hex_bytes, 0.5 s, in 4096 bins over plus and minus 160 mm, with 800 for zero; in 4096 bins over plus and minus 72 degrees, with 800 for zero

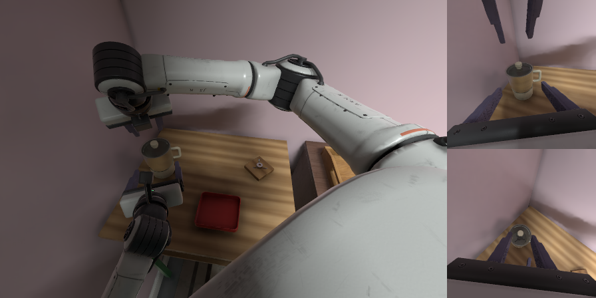R -208 325 392, -24 82 52, 91 0 41, 51. L -201 451 344, -25 41 88, 96 0 28, 108. Base. Head -35 46. Camera 561, 0 72 69, 100 0 0

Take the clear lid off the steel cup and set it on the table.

777804A9780080080099F6B87FFB3A800800800280800800800800800
